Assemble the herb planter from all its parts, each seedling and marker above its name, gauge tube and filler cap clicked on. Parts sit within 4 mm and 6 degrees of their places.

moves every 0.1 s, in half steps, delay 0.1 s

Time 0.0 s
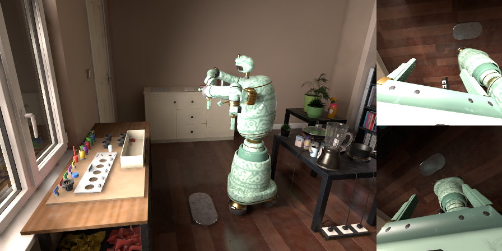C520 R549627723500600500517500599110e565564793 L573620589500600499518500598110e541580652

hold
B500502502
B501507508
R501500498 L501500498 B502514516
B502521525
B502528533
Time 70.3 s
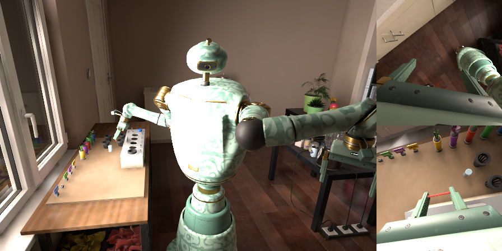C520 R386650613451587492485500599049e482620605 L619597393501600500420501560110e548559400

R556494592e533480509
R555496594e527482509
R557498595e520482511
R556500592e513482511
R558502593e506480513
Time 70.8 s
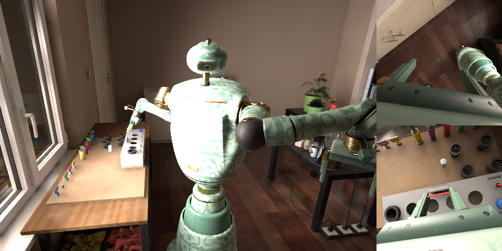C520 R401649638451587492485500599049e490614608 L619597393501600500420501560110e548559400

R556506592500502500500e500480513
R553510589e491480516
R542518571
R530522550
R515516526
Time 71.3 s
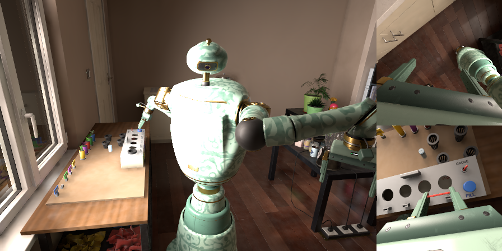C520 R416651662450586492485501599049e489609612 L619597393501600500420501560110e548559400

hold
R500500500
hold
R500500500499500497500
R499506502494500487500
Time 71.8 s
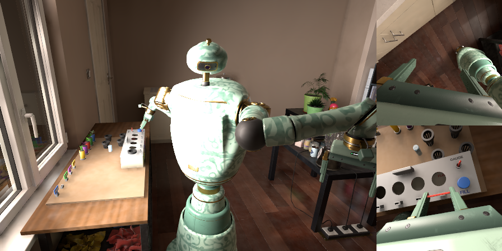C520 R418653666451587493486500599049e488609612 L619597393501600500420501560110e548558400

R499512504489500475500
R499514504487500470500
R499512504489500471500
R499508502493500483500
R497504501
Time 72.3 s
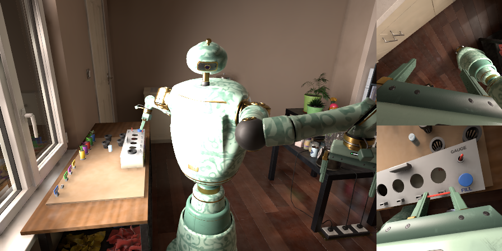C520 R417656666469594484487512598049e477601617 L619597393501600500420501560110e548558400

R496504499
R494506498
hold
R497502501
R497504501501500503500
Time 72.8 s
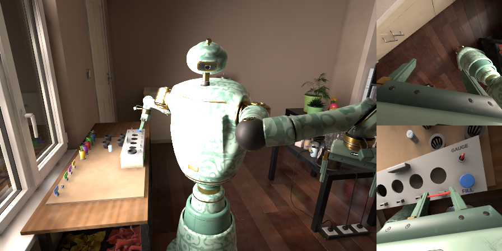C520 R416657666471594483487513598049e475601617 L619597393501600500420501560110e548558400

R497504501504500508500
R501502503504500514500
R503500503506500519500
R506502500511500523500
R508504494515500524500
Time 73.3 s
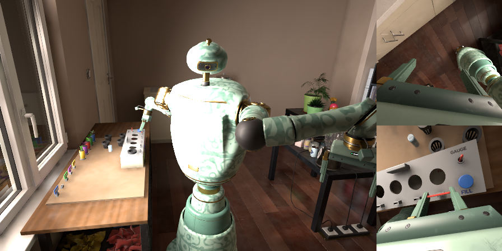C520 R416658667462592486486509599049e479604616 L619597393501600500420501560110e548559400

R506504494512500515500
hold
R500500500
hold
R500500500
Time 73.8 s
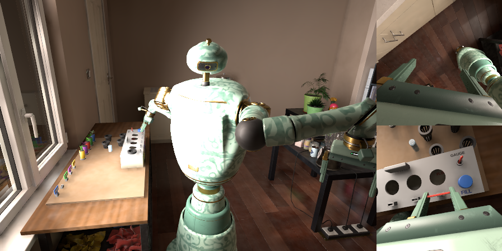C520 R417658666453588494486499599049e487610612 L619597393501600500420501560110e548559400

R500506500
R500512500500500500510
R500510500499500502509
hold
R502500501500500500500
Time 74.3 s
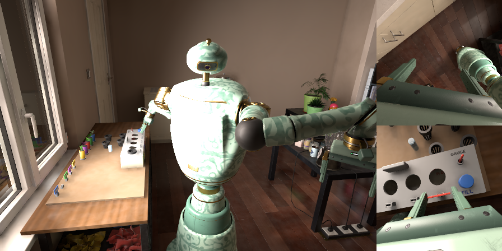C520 R417660666452588493485500599058e486610611 L619597393501600500420501560110e548559400

hold
hold
hold
R500494500
R500468500
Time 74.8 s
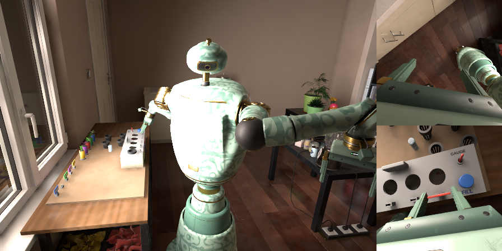C520 R418660666452588493485500599058e486610611 L619597393501600500420501560110e548558400

R497442497e509482511
R480436477e510484509
R462444456499500497500e509488503
R445464436
R435486424499498497500
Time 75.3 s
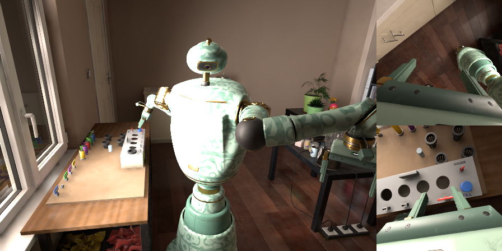C520 R413647661453588494486500599058e489607613 L619597393501600500420501560110e548558400

R430500418501498498500
R430506420501500498500e474516496
R430510418499500496500e463516496
R430514418499500496503e459514497
R432516420e455514496
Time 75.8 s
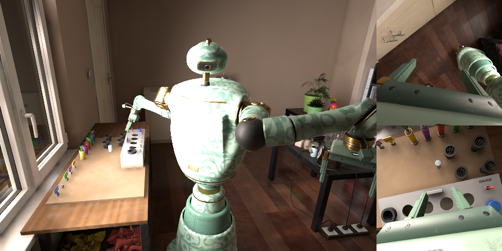C520 R395647639456590494486499599058e484610612 L619597393501600500420501560110e548559400

R432516420499500497500e452514493
R432518419
R434520419501498498500
R435520422501498496500
R433522421499500496503
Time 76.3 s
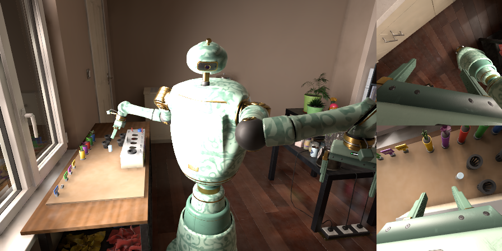C520 R376652617458591494485500599061e470613610 L619597393501600500420501560110e548558400

R432524420e430512477
R433524423501500498500e429512472
R435524424501500496500e430506470
R433524421
R433526421499500497500
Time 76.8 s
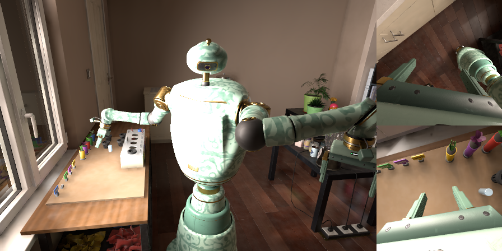C520 R358659595462592495486500599064e451615604 L619597393501600500420501560110e548559400

R435528422499500497500
R435528422501500498500
R435530424501500498500
R435532424499500497500
R438530427499500497500
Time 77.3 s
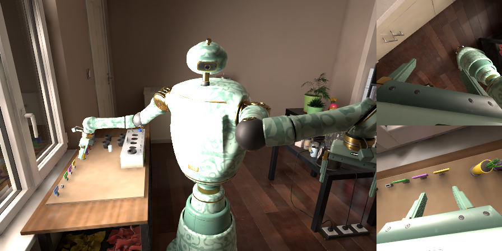C520 R340667573464593495486500599064e430613591 L619597393501600500420501560110e548559400

R448528441
R464524456501498498500
R483514475
hold
R501500498
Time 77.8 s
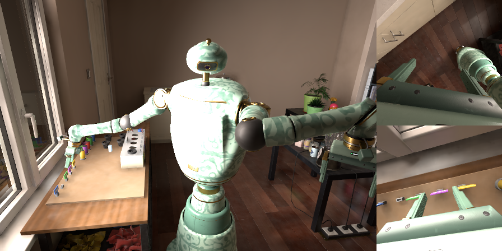C520 R328674559467594495485500599064e417611574 L619597393501600500420501560110e548559400

hold
R501504498497500501497
R501522498
R502540501499500502497
R500542500
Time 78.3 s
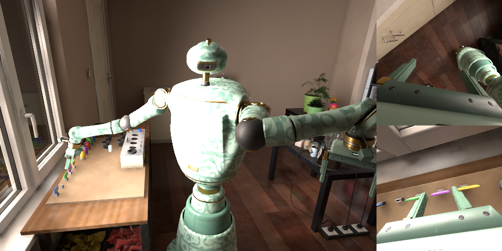C520 R328677558466594494485501599058e417612573 L619597393501600500420501560110e548558400

R500534500500500500500
R500516500
hold
hold
R502500501500500500486
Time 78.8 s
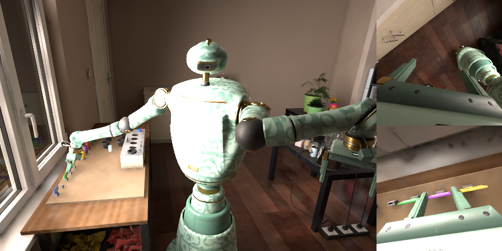C520 R328683558466594494485501599058e416613570 L619597393501600500420501560110e548558400

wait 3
R500500500500500500494
hold
hold
R500490500
R500480500
R500470500
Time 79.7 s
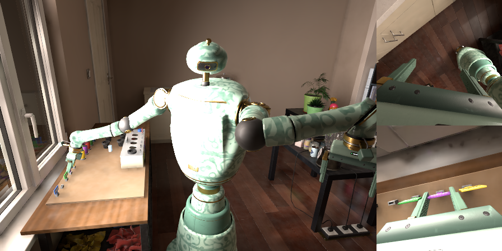C520 R328682558466594495485500599049e416613570 L619597393501600500420501560110e548559400

R503462503
R518446516
R535434533
R553438549e548496577
R567448560e562502575
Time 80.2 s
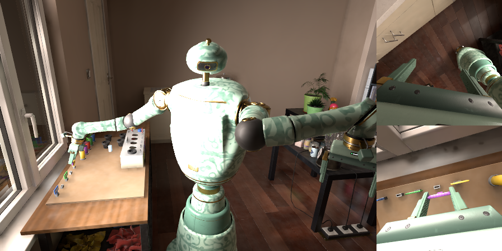C520 R333668563465594495485500599049e421612581 L619597393501600500420501560110e548558400

R573458566
R575464571
R577470574
R577474574
R579478574
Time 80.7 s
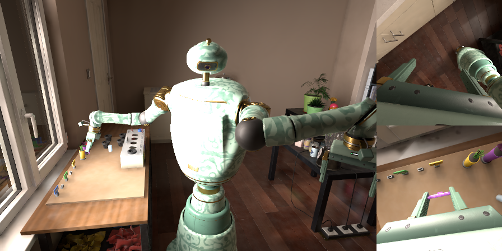C520 R353658582465594494485501599049e440613600 L619597393501600500420501560110e548558400

R580480575
R579482574501500498500e578502526
R580484577e579500522
R580486577e578496519
R580488577e577494515
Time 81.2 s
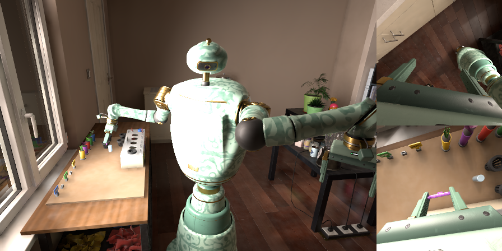C520 R374652602466594495485500599049e462613609 L619597393501600500420501560110e548558400

R580488575e573494509
R580490575
R580492575
R580494577
R579498574e554494495
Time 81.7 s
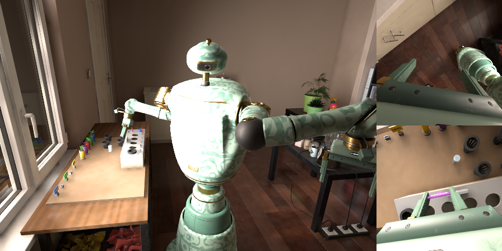C520 R396649623466594495485500599049e482611612 L619597393501600500420501560110e548559400

R579500574e551496492
R579504574e545496492
R575510571e537496491
R561518558e527502490
R542524539e513506492
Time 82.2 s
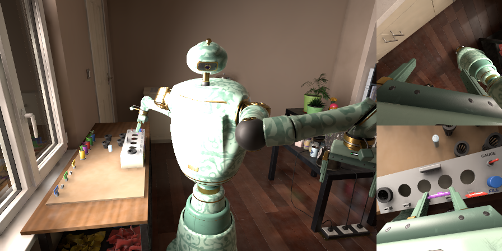C520 R417651643466594494485501599049e496609610 L619597393501600500420501560110e548558400

R521518520e506506494
Re501502498
hold
hold
hold
R499504502494500487500
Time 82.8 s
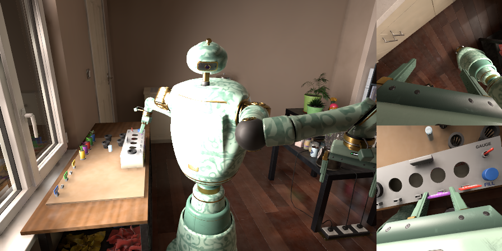C520 R420654647466594495485500599049e498610608 L619597393501600500420501560110e548558400

R499508504489500475500
R498510506487500470500
R501510504487502470500e448476525
R499506502e461498510
R496506499497500495500e480512498
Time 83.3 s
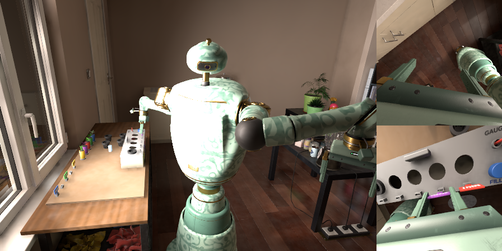C520 R420656648487598485488513598049e488603615 L619597393501600500420501560110e548559400

R496506499
R496506501
hold
R498502499
R498502499503500503500
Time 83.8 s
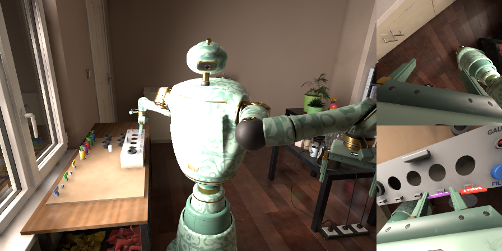C520 R419657648488598485488514598049e485605614 L619597393501600500420501560110e548558400

R497502501504500508500
R501502503504500514500
R505502504506500519500
R506504500511500523500
R508504496516500522500
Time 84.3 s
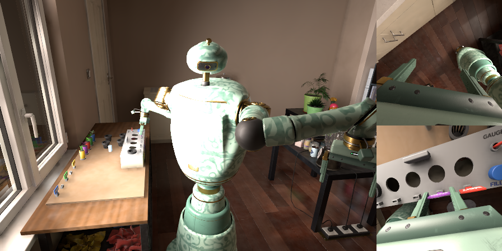C520 R420658648476597489486507599049e489609612 L619597393501600500420501560110e548558400

R506504496510500514500
R503502497504500506500
R500500500500500500500
hold
hold
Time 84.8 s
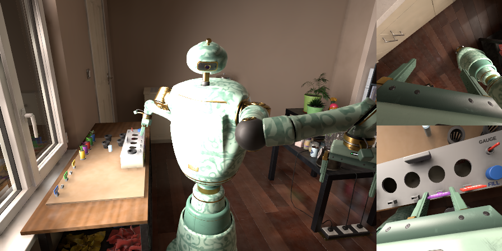C520 R420659647468595496486500599049e495615606 L619597393501600500420501560110e548558400

R500506500
R500512500500500500510e496512492
R500510500500500500509
hold
hold
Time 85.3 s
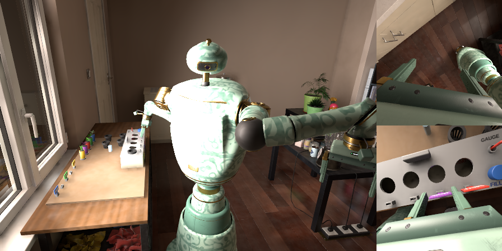C520 R420660647468595495486500599058e494616605 L619597393501600500420501560110e548559400

hold
hold
hold
hold
R500468500
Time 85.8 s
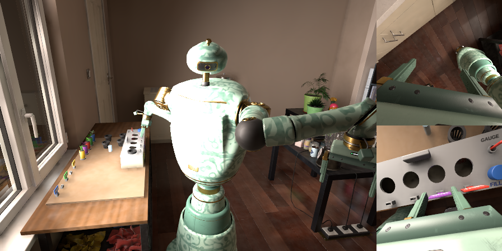C520 R420660647468595495486500599058e494616605 L619597393501600500420501560110e548559400

R499438496
R490426480
R475428460e506468519
R461446434e496480513
R450468416e489492509
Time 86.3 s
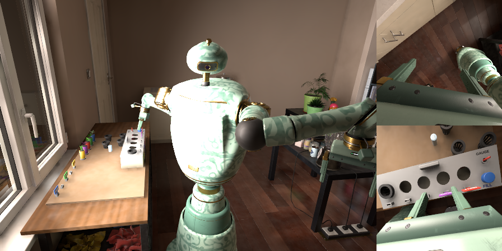C520 R417644641468595496486499599058e497608610 L619597393501600500420501560110e548559400

R444484408e479498508
R442496407e470504507
R441504405e463508505
R441508405499500502500e454510504
R442510407e449512502
